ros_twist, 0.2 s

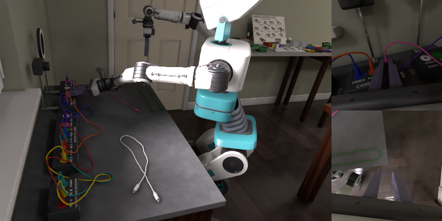R 537 -318 923, 0 -1 -100, 32 -95 1, 30. L 790 169 783, 87 39 -30, 41 -91 0, 10. Base. Camera 22 1183 1370, 20 -86 -47, -96 -27 9

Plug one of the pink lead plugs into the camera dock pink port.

right_twist: {linear: {x: 0.000, y: 0.000, z: 0.000}, angular: {x: 0.00, y: 0.00, z: 0.00}}
right_gripper: {position: 0.030}
left_twist: {linear: {x: 0.009, y: -0.002, z: 0.085}, angular: {x: 0.00, y: 0.00, z: 0.00}}
left_gripper: {position: 0.000}
cmd_vel: {linear: {x: 0.000, y: 0.000}, angular: {z: 0.00}}
